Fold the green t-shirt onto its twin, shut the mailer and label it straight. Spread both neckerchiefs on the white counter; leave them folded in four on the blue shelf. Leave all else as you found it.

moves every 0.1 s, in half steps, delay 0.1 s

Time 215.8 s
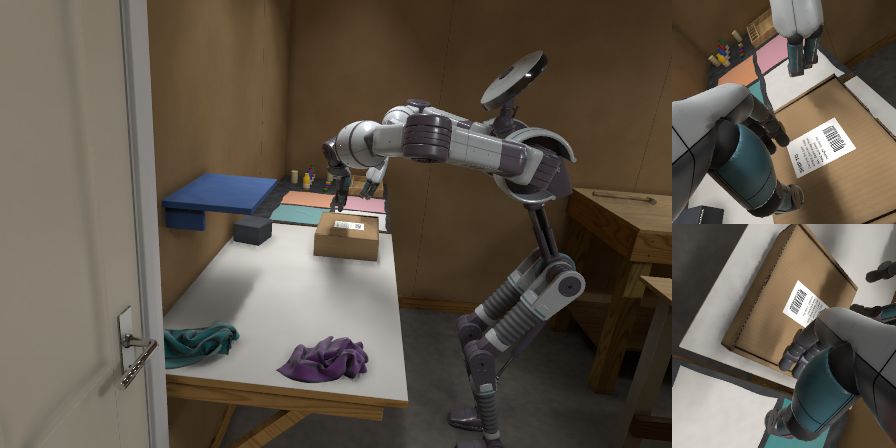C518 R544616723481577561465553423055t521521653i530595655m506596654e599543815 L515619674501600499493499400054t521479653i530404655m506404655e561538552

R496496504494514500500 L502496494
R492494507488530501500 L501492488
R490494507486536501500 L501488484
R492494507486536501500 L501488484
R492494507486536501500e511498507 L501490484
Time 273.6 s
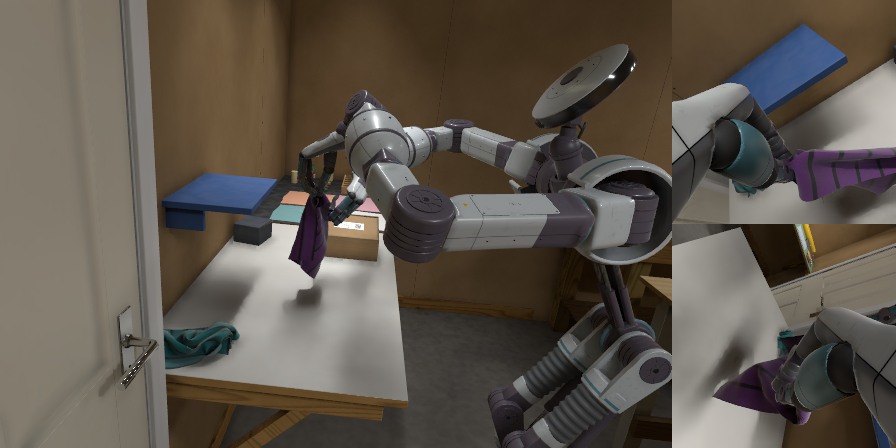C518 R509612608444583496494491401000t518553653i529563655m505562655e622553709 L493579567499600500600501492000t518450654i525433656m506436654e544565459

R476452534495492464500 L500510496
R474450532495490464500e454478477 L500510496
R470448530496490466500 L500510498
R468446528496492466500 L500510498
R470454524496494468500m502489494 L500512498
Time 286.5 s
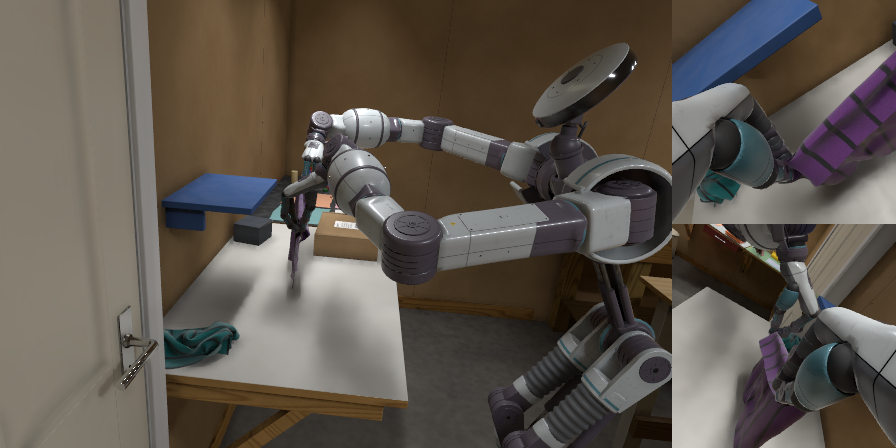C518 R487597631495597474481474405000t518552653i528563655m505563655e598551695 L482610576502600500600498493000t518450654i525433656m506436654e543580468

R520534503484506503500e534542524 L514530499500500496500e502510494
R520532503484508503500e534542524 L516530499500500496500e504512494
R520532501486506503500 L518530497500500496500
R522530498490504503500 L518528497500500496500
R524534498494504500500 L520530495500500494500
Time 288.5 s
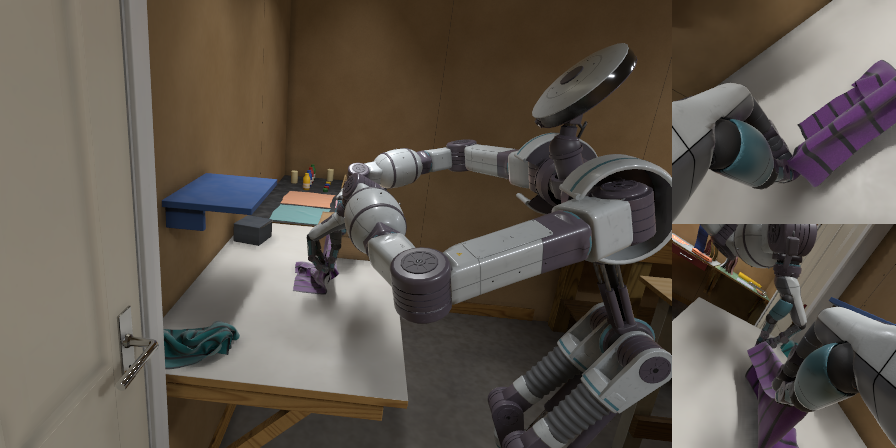C518 R516629626483587454470451418000t518552654i528563655m505562655e630572711 L505638571516599499598484492000t518450654i525433656m506436654e549596458

R518512497 L514508495
R514512497 L510508495
hold
L502502500
R500500500
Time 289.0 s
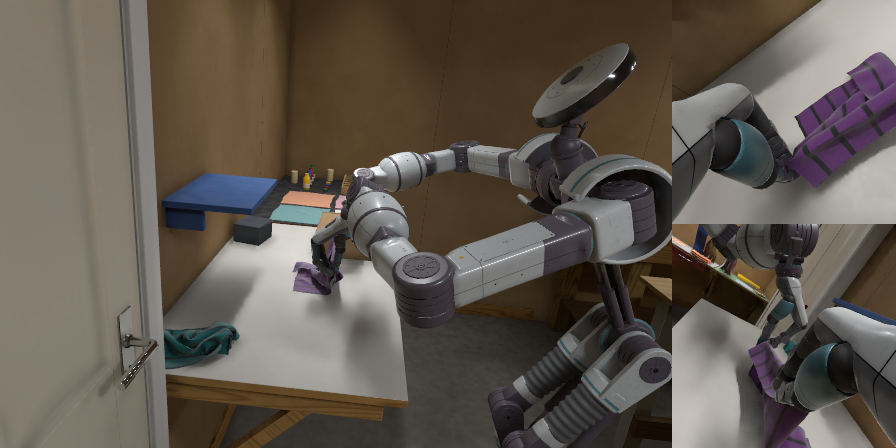C518 R520632625483587453470450419000t518552654i528563655m505562655e634573712 L508639570517599499598483492000t518450654i525433656m506436654e550598457

hold
hold
hold
hold
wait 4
R504502500 L502500500
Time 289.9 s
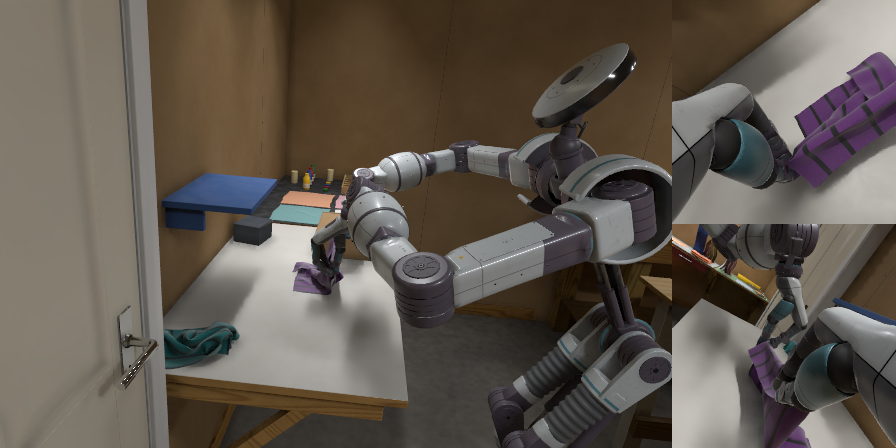C518 R520632625483587453470450419000t518552654i528563655m505562655e634573712 L508639570517599499598483492000t518450654i525433656m506436654e550598457

R508506497 L506502500500500498500
R510506497500502500500 L508504497
R510506497 L508504497
R510506499 L508502497
R510508497 L508502497500498498500
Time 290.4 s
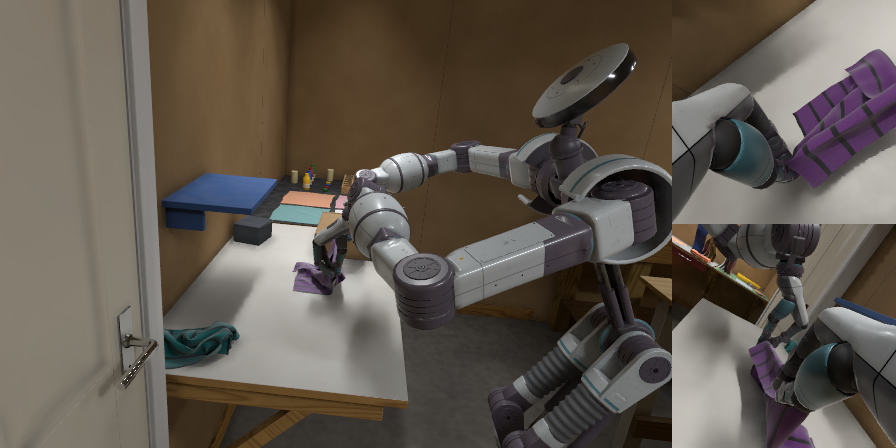C518 R522633624483587453469450419000t518552654i528563655m505562655e635573713 L509640569518598499598482492000t518450654i525432656m506436654e550598456

R508508497 L508502497
R508506497 L506504500500500498500
R510506499500502500500 L506504500
R510506499 L508502497e498494498
R510508497e504494502 L510502497498500498500
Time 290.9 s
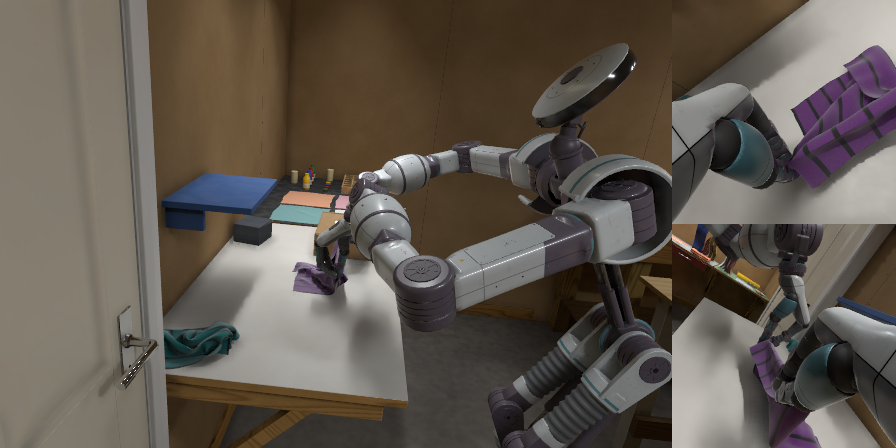C518 R524635624482587453469450419000t518552654i528563655m505562655e637574713 L511641569519598499598481493000t518450654i525432656m506436654e551599456

R510506495 L508502497
R508506497 L508504497500500498500
R510510497 L508504497
R510508497502502500500 L508502499
R510506499 L506502500500500498500
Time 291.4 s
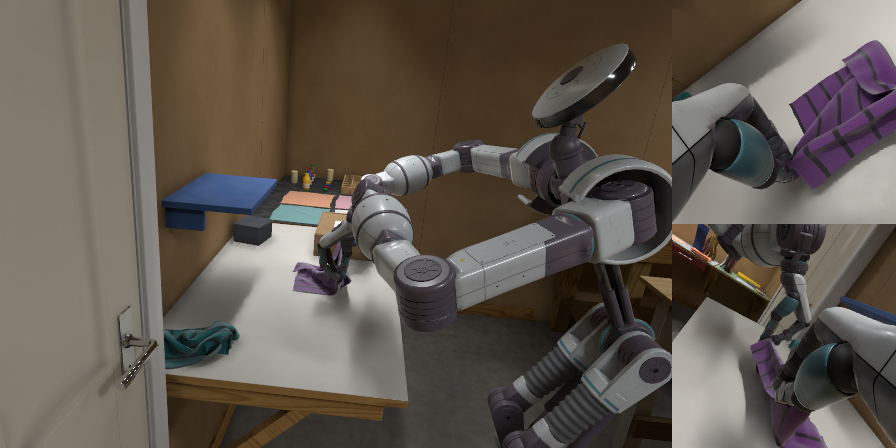C518 R526637623482587453469450419000t518552654i528563655m505563655e639573714 L513642568520598498598480493000t518450654i525432656m506436654e551599455

R510506499 L508504497
R510506497 L508504497500500498500
R510506497 L508502497
R510506497 L506502498
R510508497 L508502497500500498500
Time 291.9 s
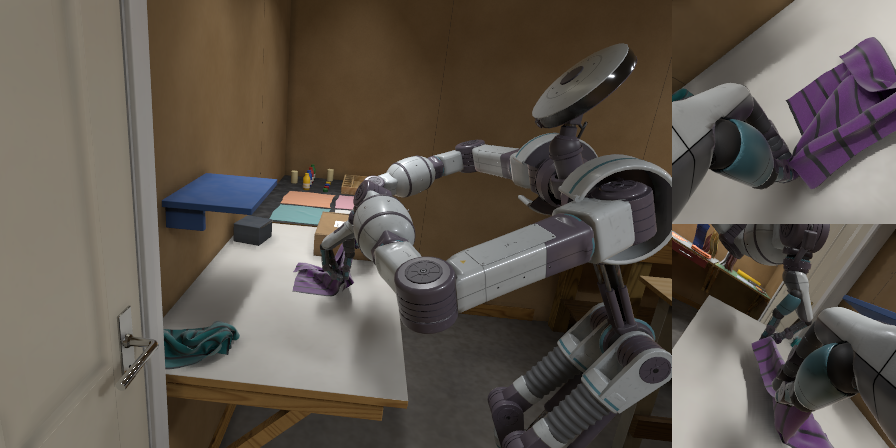C518 R529639622482587454468451419000t518552654i528563655m505563655e641573714 L515642568521598498597479493000t518450654i525432656m506436654e551599455

R510508497500502500500 L508504499
R510506497 L508502499
R510506497 L508504497500500498500
R510506497 L508502497
R510508499 L508504497
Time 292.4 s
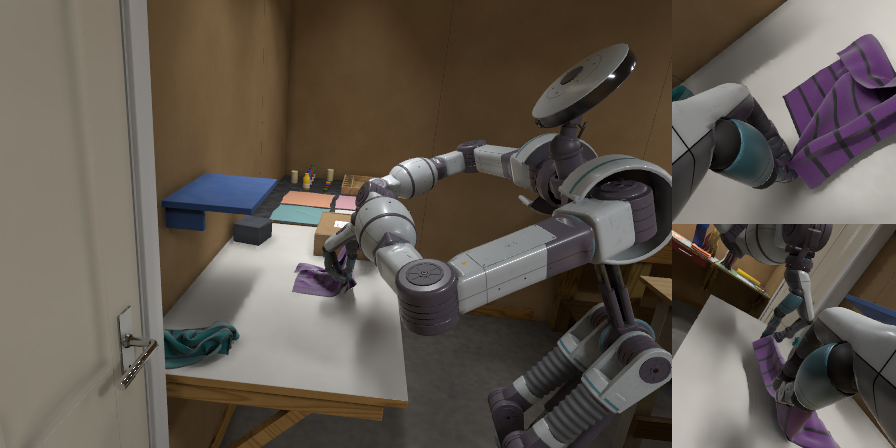C518 R532641622481587454468451419000t518552654i528563655m505563655e643573715 L518643567523597498597477493000t518450654i525432656m506436654e552600454

R508506499 L508504499
R508506499500502498500 L508504497500500498500
R510506497 L508502497
R510508497 L508502497
R510506497 L508504499500500498500
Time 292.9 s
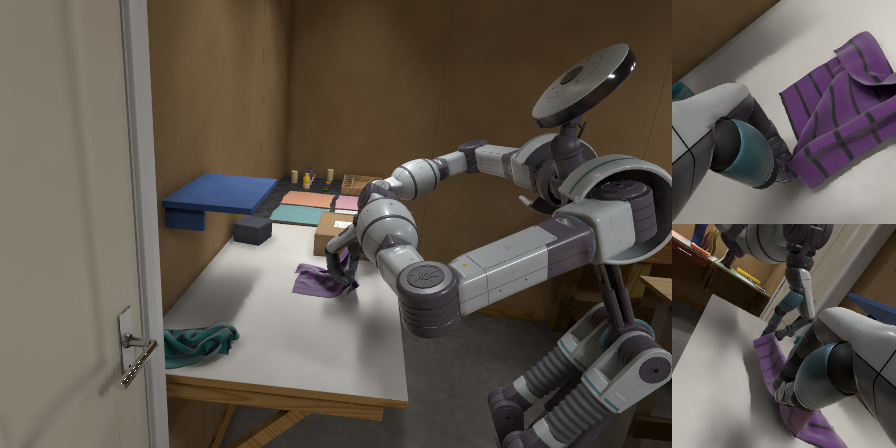C518 R534642621482587455466451419000t518552654i528563655m505563655e644573715 L520644567524597498597476493000t518450654i525432656m506436654e552601453

R510506497502500500500 L508504499
R510506497 L508504499
R510508497500502500500 L508504497500500498500
R510508497500502500500 L508504497
R510506497 L508502497
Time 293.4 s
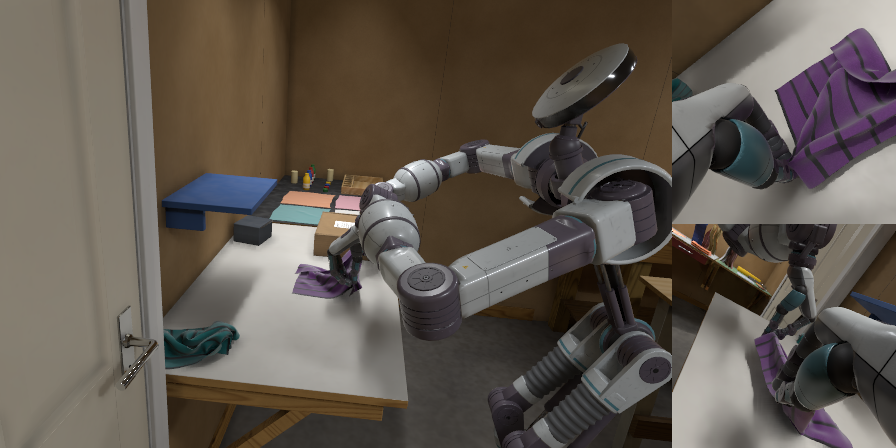C518 R537644620482588455466452419000t518552654i528563655m505563655e646573715 L522645566525597498597475493000t518450654i525432656m506436654e553602453

R510506499 L510502499500500498500
R510506499 L508504499
R510506499500502500500 L508504499
R508506497 L508504497500500498500
R510508497 L508504497
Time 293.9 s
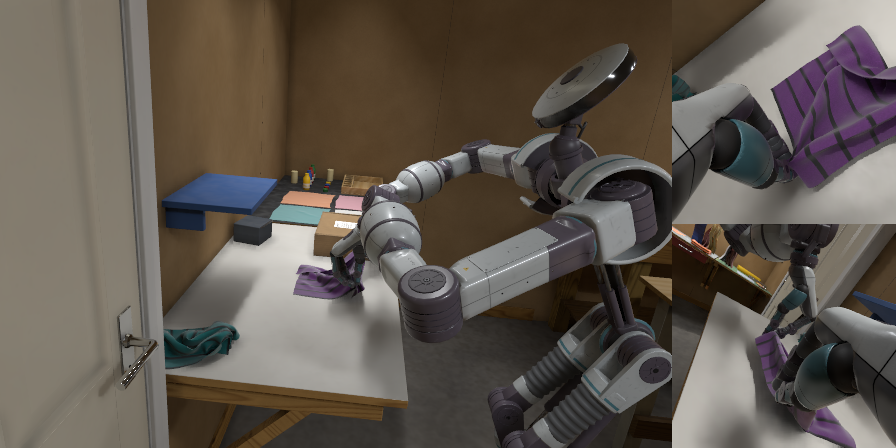C518 R539646620481588456465452420000t518552654i528563655m505563655e648573716 L524646566526597498596474493000t518450654i525432656m506436654e553603452

R510508497 L508504497
R510506497 L508504499500500498500
R510504497 L510502499
R510506497502502500500 L510502499
R510506499 L508504497500498498500e500496498
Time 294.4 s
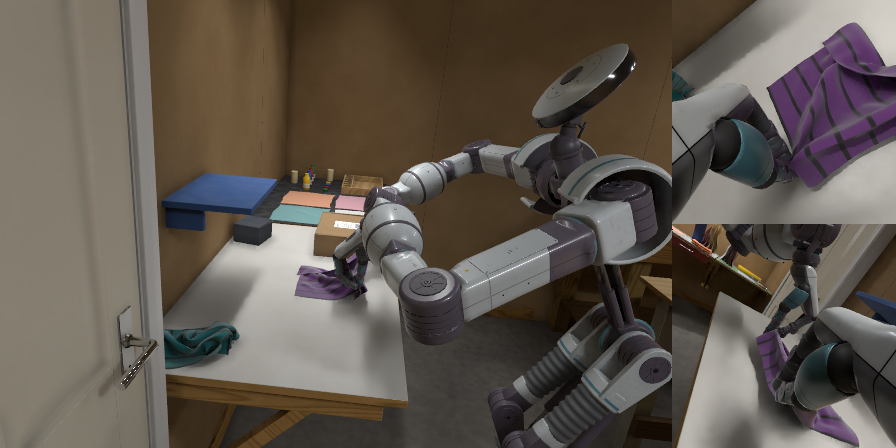C518 R542647619481588456465452420000t518552654i528563655m505563655e649573716 L526647566527596498596473493000t518450654i525432656m506436654e554604452

R510506497 L508504497
R510506497 L508504497500500498500
R510508497 L508504497
R510506499 L508504497500500498500
R510506499 L508502499
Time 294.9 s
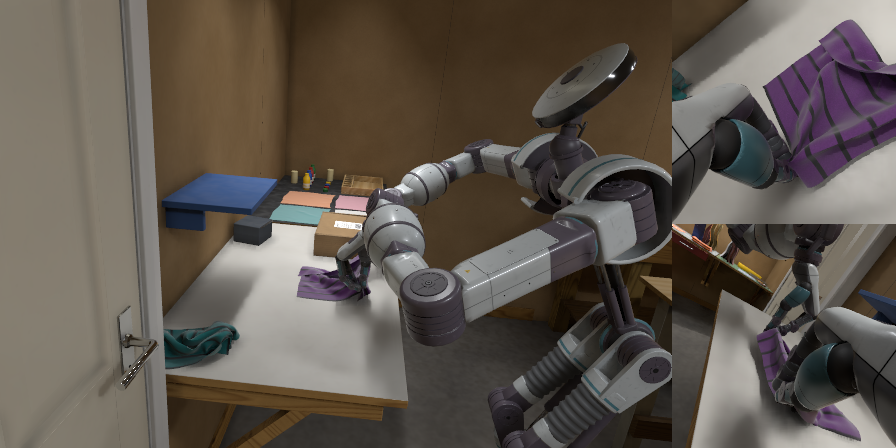C518 R544649619481588457464453419000t518552654i528563655m505563655e651573716 L529648565529596498596471493000t518450654i525432656m506436654e554604451

R510506499500502500500 L508504499500500496500
R510506497 L510504497
R510506497 L510504497
R510506497 L510502497500500498500
R510506499 L508504499498500496500
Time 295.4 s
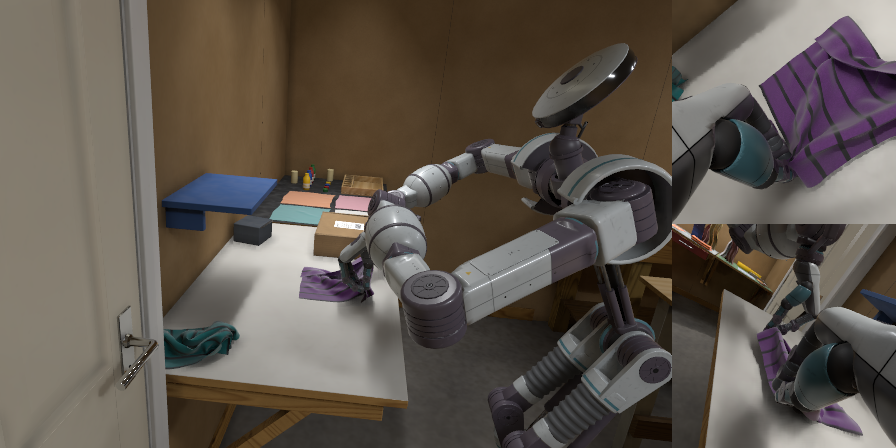C518 R547651618480588457464453420000t518552654i528563655m505563655e653573716 L531649565531595498595469493000t518450654i525432656m506436654e555605450

R510506499 L508504499
R510506497 L510504499500500496500
R512504497 L510502497
R512504497 L508502497500500498500
R510504499 L508504497500500496500
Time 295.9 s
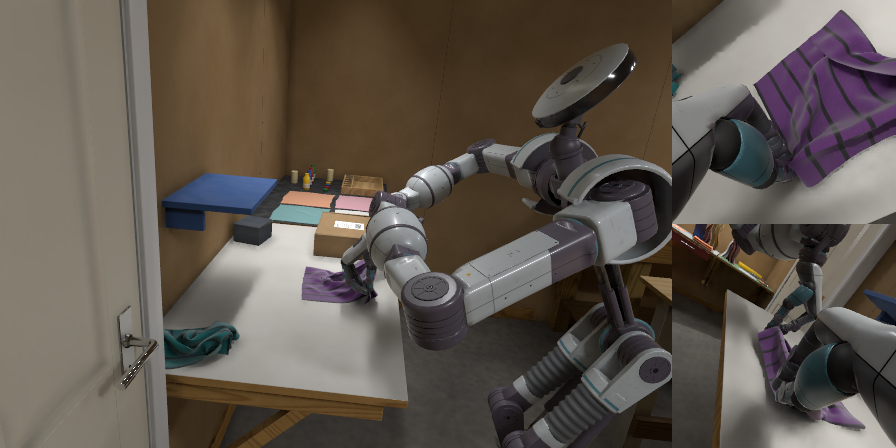C518 R550652618480588457464453420000t518552654i528563655m505563655e654572716 L534649564533594497594467493000t518450654i525432656m506436654e555605450

R510506499 L510504499
R508508499 L508504499500500496500
R508508499 L508506499
R508510499 L504510498500500496500
R506510498 L504512498500500496500
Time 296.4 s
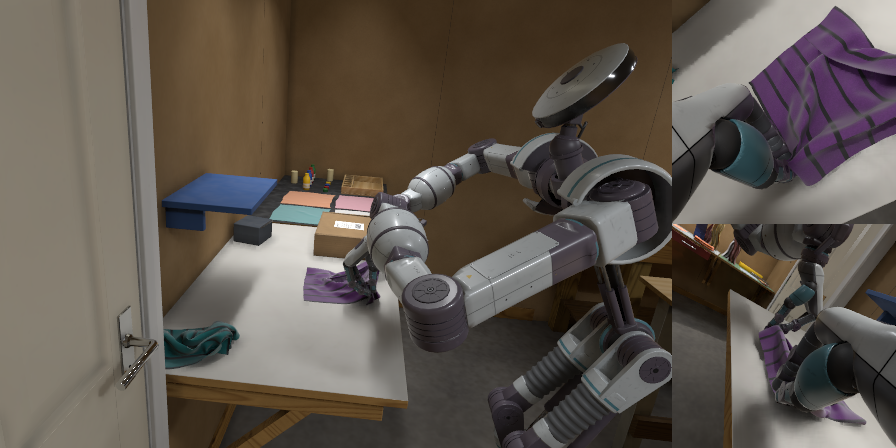C518 R552654618480588457464453420000t518552654i528563655m505563655e656572717 L536651564536593497593464493000t518450654i525432656m506436654e556606450

R504510498 L502512500
R502508500 L502512500
R500506502 L500512500
R500506500 L500512500
R500506500 L500512500
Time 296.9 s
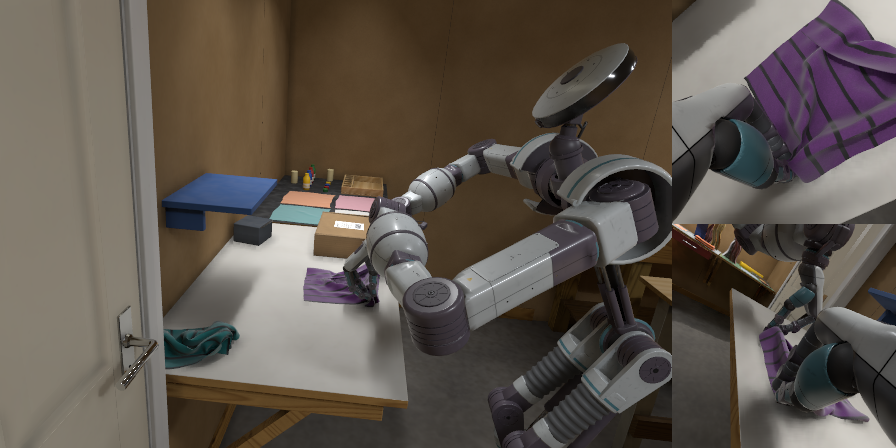C518 R553656617480588457464453420000t518552654i528563655m505563655e656573716 L536654564537593497592463494000t518450654i525432656m506436654e557608450

R500506500 L498512500
R500504500 L498510500
R500504500 L498510500
R500506500 L498512500e500498498
L496510500
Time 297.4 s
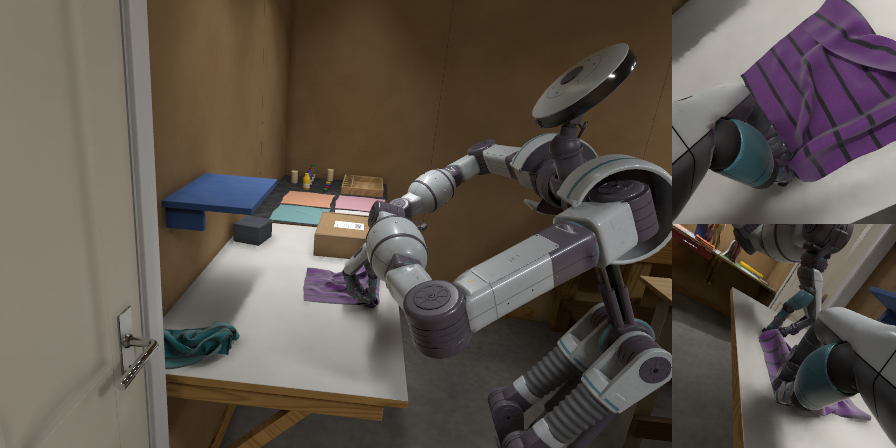C518 R553658617481588457464453420000t518552654i528563655m505563655e655573716 L536657564537593497592462493000t518450654i525432656m506436654e557610450

L498506500
R500500500 L500502500
hold
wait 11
Lt507467486i503524490
Rt505520492i501489495m501496496 Lt506478491i503515494m501503497
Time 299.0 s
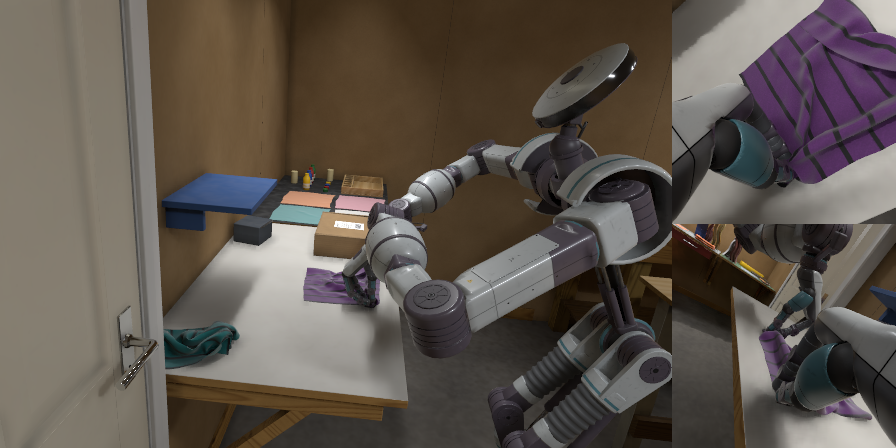C518 R553658617481588457464453420000t518552654i528563655m505563655e655574716 L536658564537593497593463493000t518450654i525432656m506436654e557609450

Rt504499498i501506500m500509499 Lt503500497i502495499m500490499
Rt503488500i501517500m501511498 Lt502518499i500485500m500487499
Rt503484500i500518500m500514499 Lt502520500i501482499m500485500
Rt501481501i500515500m500513501 Lm500487502
Rt500490500i500505500m500508501 Lt500506500i500495499m500493501
